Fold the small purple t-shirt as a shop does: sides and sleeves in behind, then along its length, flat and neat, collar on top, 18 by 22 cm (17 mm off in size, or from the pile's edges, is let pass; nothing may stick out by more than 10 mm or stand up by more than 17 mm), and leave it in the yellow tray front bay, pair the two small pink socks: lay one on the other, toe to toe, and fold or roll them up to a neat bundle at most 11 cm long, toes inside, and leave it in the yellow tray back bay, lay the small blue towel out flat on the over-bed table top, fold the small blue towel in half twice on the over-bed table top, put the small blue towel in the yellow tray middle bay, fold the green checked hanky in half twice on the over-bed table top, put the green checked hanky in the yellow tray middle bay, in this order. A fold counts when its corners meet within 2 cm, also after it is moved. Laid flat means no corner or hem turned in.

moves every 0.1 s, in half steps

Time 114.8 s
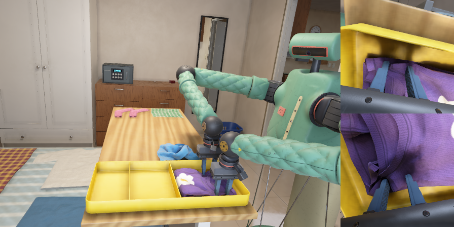C516 R548634482501599490401499484033e525539605 L556634447498599510401499484032e633548346

L498498502500500500497
R500500502500500498497
R498500500 L498498500500500500497
R498500500500500500497
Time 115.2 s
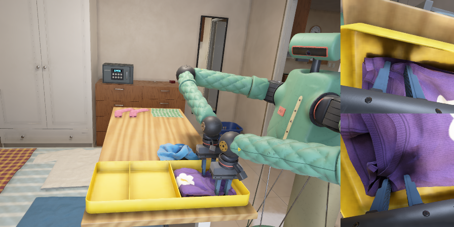C516 R547634481502599490401500484027e525539605 L555634446498599510401499484027e633548346

R498500502 L498500502500500500497
R498500502500500500497 L498500502
R498500502 L498498500500500500497
R498500502500500500497 L496498500
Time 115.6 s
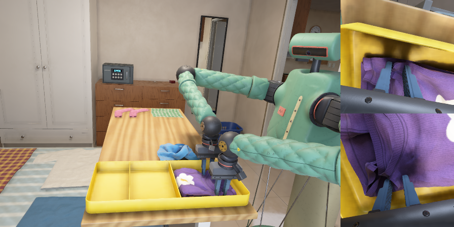C516 R547634481501599490401500484022e525539605 L555634446497599510401499484022e633548346

R498500502 L496500502500500498497
R498500502500500500497 L498500502
R498500502 L498498502500500500497
R498500500500500500497 L498498502
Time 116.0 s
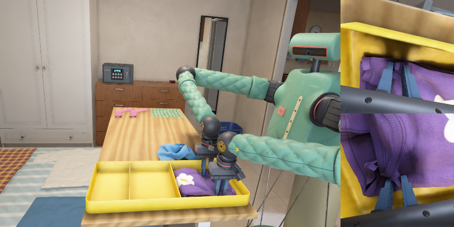C516 R546634481501599490401500484017e525539605 L554634446498599510401500484017e632548346

L498500500500500500497
R498500502500500500497 L498500500
R498500502 L498500502498500500497
R498500502500500500497
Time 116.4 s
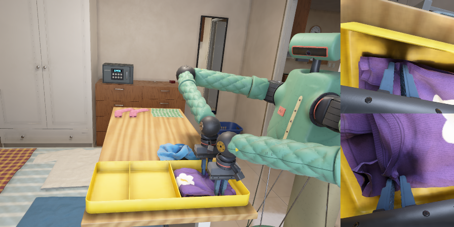C516 R545634481501599490401500484013e525539605 L553634446498599510401500484013e632548347

L500498502500500500497
R500500502500500500497
L500500502500500500497
hold
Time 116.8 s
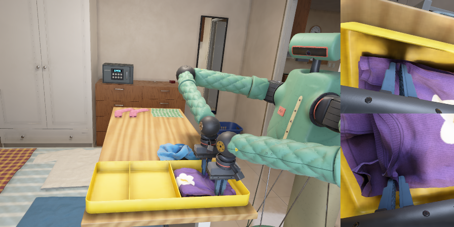C516 R545634481501599490401500484008e525539605 L553634446498599510401500484009e632548347

hold
R502500504500500500497
R502500504500500500507 L502500504500500500497
R502500502500500500507
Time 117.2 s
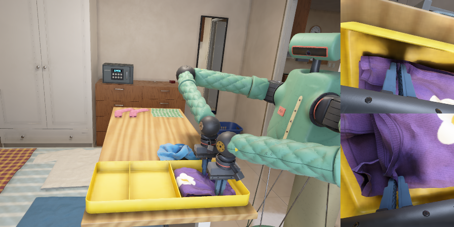C516 R545634481501599490401499484007e525539605 L553634446498599510401500484007e632548347

hold
R500500504500502500507
R500500504500502500507
hold
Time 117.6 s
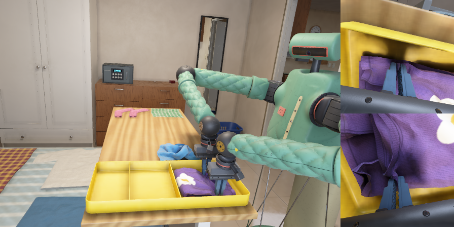C516 R545634481501599490401499485006e525539605 L553634446498599511401500484006e632548347

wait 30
R502498502500500500505 L500498502
R502496502 L500494502
R500492502 L500490502
R500484502 L500484502498500500497
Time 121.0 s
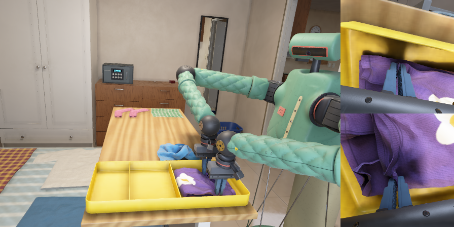C516 R545633481501599490401500485006e525539605 L553633446498599510401500484006e632548346

R500472502 L500474502498500502500
R500462502500500504500e502478498 L498462502499500504500
R498452502e504470498 L494450501499500504500
R494440501499500504500 L490440501499500506500
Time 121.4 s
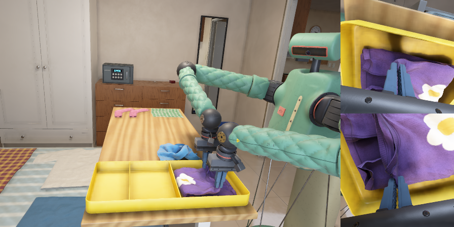C516 R544624481499599490401498485006e526533606 L551624446495599509401497484004e633545346

R488434500499500506500 L484436500499500506500e498476502
R482430498499498508500 L476428499499500508505
R478430499499498510500 L471428498499500508500
R473430497497500510500 L469430496499500508500
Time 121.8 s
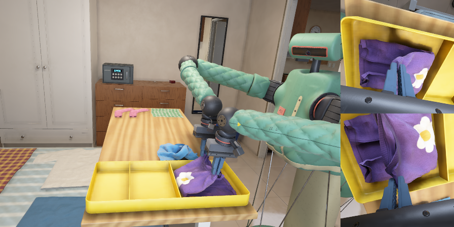C516 R540610480493599489402491484006e528525608 L546610445490599509402491485005e634540346

R471436498499500508500 L469434496499500508505
R471440498499500506500e506474499 L469442498499500506500e485478508
R473450497499500504500e506478497 L471452498499500504500
R478464499499500504500 L478462499499500504500
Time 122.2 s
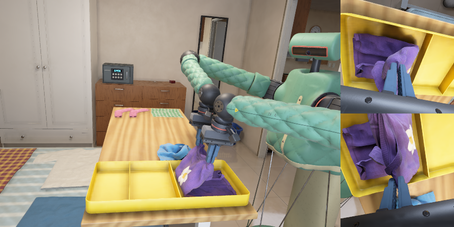C516 R533598479489599488402487484006e530517609 L539599444486599508402487485005e633536347

R486476500 L486476500
R492484501 L492484501
R498492502 L498490502
R500496502
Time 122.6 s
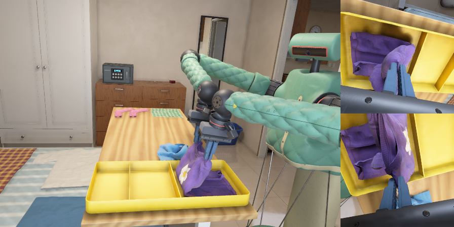C516 R532596479488598488402486484006e530516609 L537596444485598508402486485005e632535348

hold
L502498502
hold
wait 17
R504498503500500502500 L506498503499500504500
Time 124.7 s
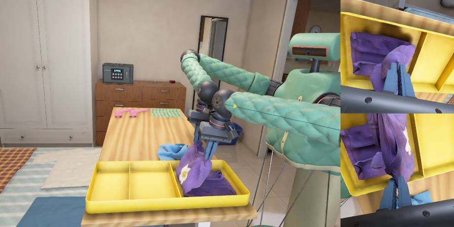C516 R532596479488598488402486484006e530516609 L537596444484598508402486485005e632535348

R509502505499500504500 L512502502
R517506506499500506500 L521506503499500506500
R525512507499500508500 L527510507499500508500
R533520508498500512500 L533518508498500512500
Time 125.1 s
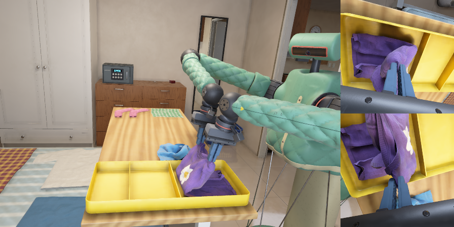C516 R535599480482598487403481485006e530515609 L542599444479597507403480485005e636537346

R537526509498500514500 L537526507498500514500
R539532507498500514500 L537534507498500514500
R537538507498500512500 L537540507498500512500e525520489
R535544508498500512500 L535544508498500512500e519520494
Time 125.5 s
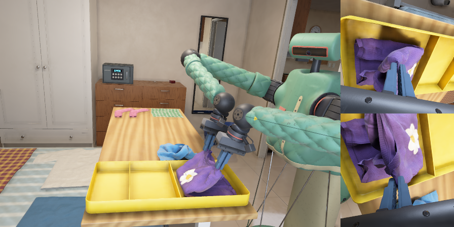C516 R543607481473595485406470485005e530516606 L550607445469595505406470485005e643541344

R531544508498500514500 L529544506498500512500e519524492
R529548506498500514500 L527548507498500514500e519528492
R525548505498500512500 L527546507498500514500
R523546505499500510500e492524469 L523544505498500512500
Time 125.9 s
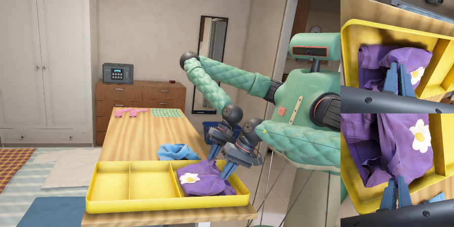C516 R549618482463592484409461486005e529519601 L556618446459591504409460486005e647546342

R519544506499500510500e492524471 L519544506499500510500
R515540504499500508500e493528473 L515540504499500506500
R511536505499500506500 L510536503499500504500
R506530503 L506530503
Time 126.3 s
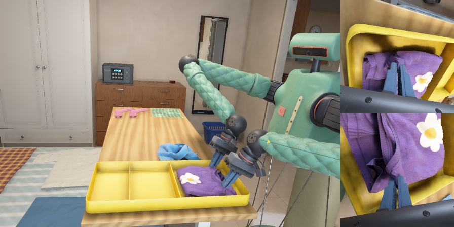C516 R552627482458589483411456486005e527524596 L558627446455589503411456486005e649551342

R504524503 L504524503
R504516503 L502514504
R502508502 L502508502
hold
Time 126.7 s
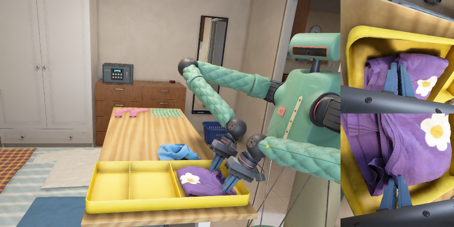C516 R552630482458589483411456486005e527527595 L558630447455589503411456486005e648553342

hold
hold
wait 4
R502496504500500498521 L502496502500500498521
R504494503500500496500 L502494502500500496500
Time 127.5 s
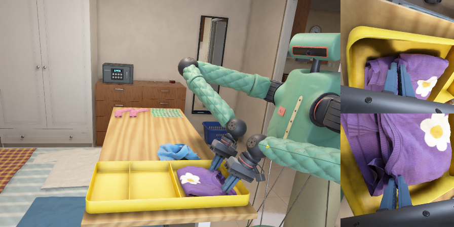C516 R552630482459590483411457486005e527527595 L558630446456590503411457486005e648552342

R504494501501500494500 L502494504501500494500
R504496501501500492500 L504496503501500492500
R508500503502500488500 L506498503502500488500
R513502504502500484500 L511500505502500484500
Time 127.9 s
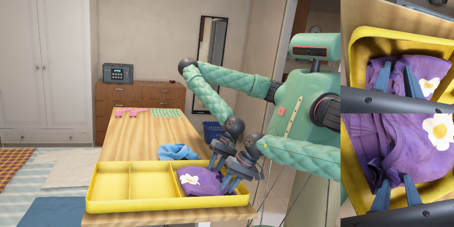C516 R553630482465592484408463485026e526528597 L559630447462592504408463485026e647552342

R515502504503500479500e497512510 L515502504504500481500
R517504506503500477500e497514510 L517504504503500479500
R519504504503500477500 L519504504503500477500
R519504504503500477500 L519504506503500477500
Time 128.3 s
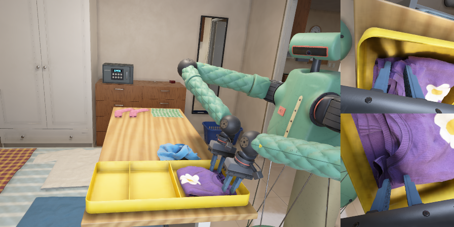C516 R556631483480597487404478485026e526530600 L562631447476597507404478485026e645550343

R521504505503500479500 L519502506503500477500
R519502506502500482500 L519502506502500482500e482492504
R519500506502500484500 L521500505502500484500e486494504
R521500505502500486500 L521500505502500486500e488496503
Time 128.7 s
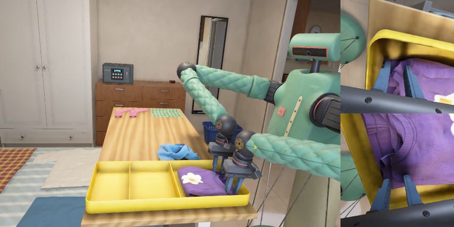C516 R560632484494599489402493484026e526534602 L566632448491599509402492484026e642549343

R521498503502500488500 L519498504502500488500
R517496504501500490500 L516496502501500490500
R510490503 L510488503
R506476503 L504476503
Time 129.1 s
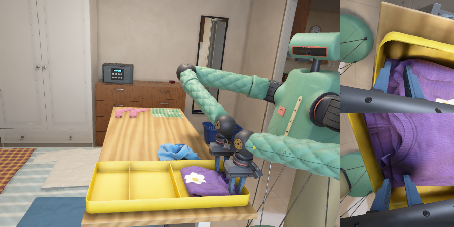C516 R563632484501599490401500484026e525536603 L569632448498599510401499484026e642548343

R500458502 L500458502
R494442501 L496442500
R484430500e509464505 L484428500
R469422498 L469422498
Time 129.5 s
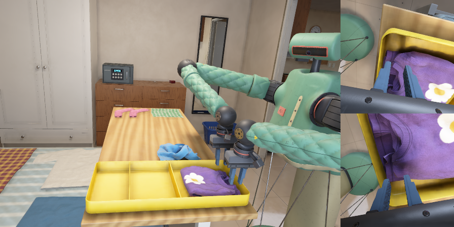C516 R561620484501599490401500484026e527529605 L567620448498599510401499484026e643545343

R453428494 L453428496e473470511
R440440491 L441440493e464472515
R440460491 L439458494e463482513
R447476493 L447476493e465490512
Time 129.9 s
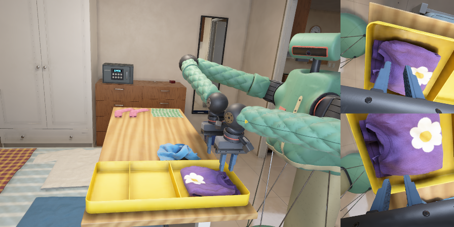C516 R549608482502599489401500484026e528523609 L555608446498599510401499484026e637539346

R461488497 L463488495e473494509
R478494499 L480494499
R492496501 L492496501
hold
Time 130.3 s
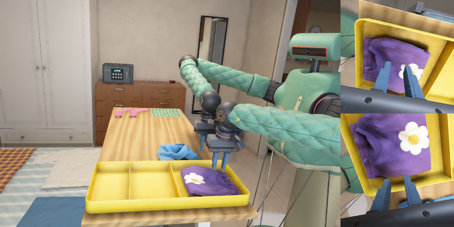C516 R543606481502599490401500484026e528524609 L549606445498599510401499484026e634538347

hold
hold
hold
hold
R500498502500498500497 L502498502500498500500
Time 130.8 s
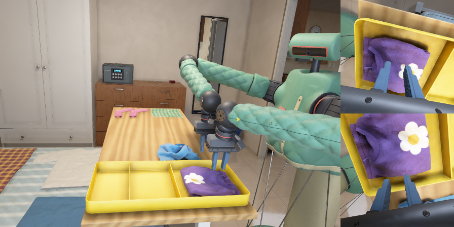C516 R543606481501599490401500484026e528524609 L549607445498599510401499484026e634538347

R500498504500494500500 L502498500500494498500
R499498506500488502500 L502498498500488498500
R495498509499482504500 L504498498502482498500
R491498509499476504500 L505498495501476496500
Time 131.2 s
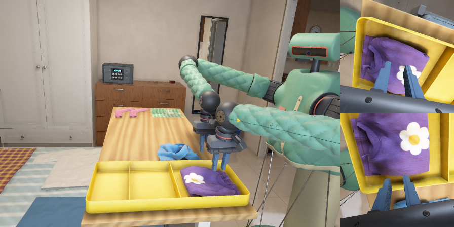C516 R542607482501599489404498474023e528524610 L549607444498599511404501473026e635538346

R489500511499470504500 L505498493501470496500
R489500511497468504500 L503500494501468496500
R489502511497468504500 L503502494503468496500
R491502509497468504500 L503504496503468496500e504502498
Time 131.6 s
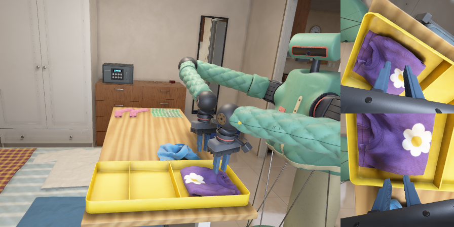C516 R539608484501599488413494451023e528527614 L550608442499599512413505451026e637539346

R491502509497468504500 L505504495501468496500
R493502507497468504500e498512502 L505502495502468498500
R493504507499468504500e497516504 L504504498504468498500
R493504505499466504500e496522500 L504506498504466498500
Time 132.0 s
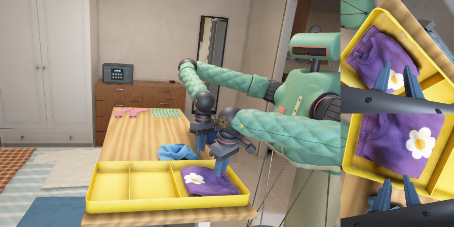C516 R537609485501599486428491432023e528529616 L550609441499599514428509432026e639540345

R493506505496468502500e496524502 L504506500502468498500
R494506503496468502500 L504506500502468498500
R494506503496468502500 L502506502502468498500
R496508502498468502500 L502508502502468498500
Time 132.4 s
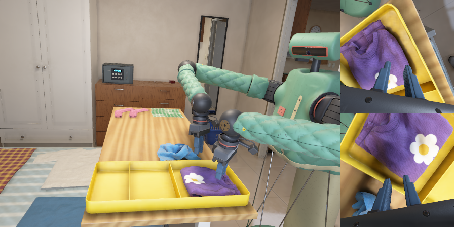C516 R535611485503599484447488416023e528533618 L551612441497599515447511416026e641541344

R496510502498468502500 L502508504502468498500
R498510500499468504500 L502510504501468496500
R496512500499466504500 L502514502501466496500
R496514500499468504500 L502514502501468496500e490500503
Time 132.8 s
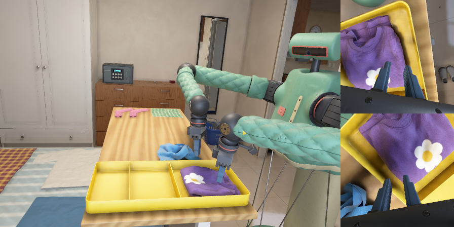C516 R534614485504599484470486406023e527536618 L551615441496599515470514406026e641542344

R496516500499468506500e497516490 L504514501501468494500
R498516500497468506500 L502514504501468494500
R498516500497468506500 L502518504501468494500
R498520500499468506500 L502518504501468494500
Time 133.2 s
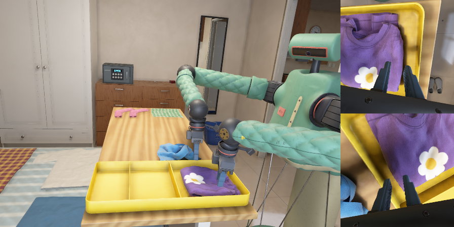C516 R533618485503599483494484402023e527539618 L551619441497599516494515401026e641543344

R498520500499470506500 L502518502501470494500
R500516500497474506500 L502516502501474496500
R500512500497480504500 L504512503502480498500
R502506500499486504500 L504506503502486498500e490500503
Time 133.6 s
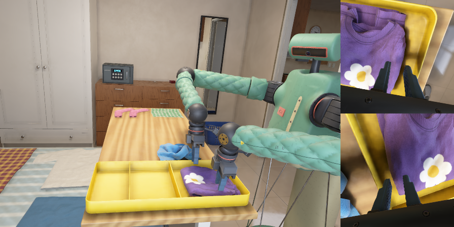C516 R532622484503598483513482402023e526543618 L551623441497599516513517402026e640545344

R502502502500492502500 L502502504502492498500
hold
hold
hold
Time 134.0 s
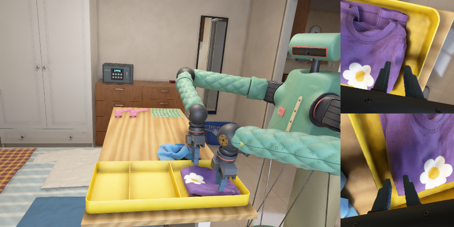C516 R533623484503598483515483403023e526543617 L551623441498599517515517403026e640544344

R499496526508500503537 L503494477490500499534
R499494553519500504500 L506490451479500497500
R500492561523500503500e504468500 L509488442477500497500
R501492556523500503500e502472502 L507488447477500497500
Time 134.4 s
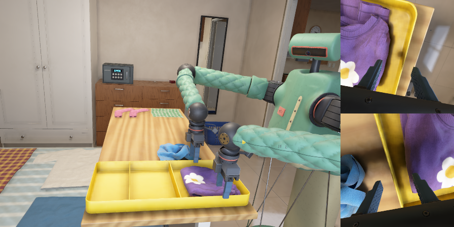C516 R532622494500600496516496401060e527538619 L552622431500600504515504401060e642543344

R501492536e501488496 L506492467486500498500
L503496490
R500498504502500500500
hold
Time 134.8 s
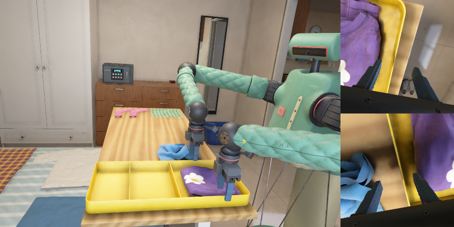C516 R532622497500600500516500401060e528535620 L553622428501600500515500401060e643543344

hold
hold
hold
R504498501
hold
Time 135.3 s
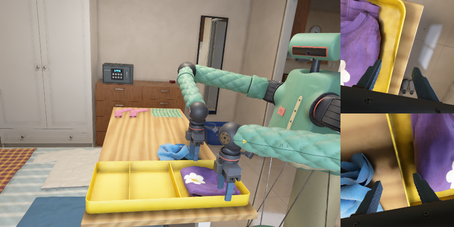C516 R532622497500600500516500401060e528535619 L553622428501600500515500401060e643543344

hold
hold
R502512502 L502514502
R502530502 L502530502
R502538502 L500538504
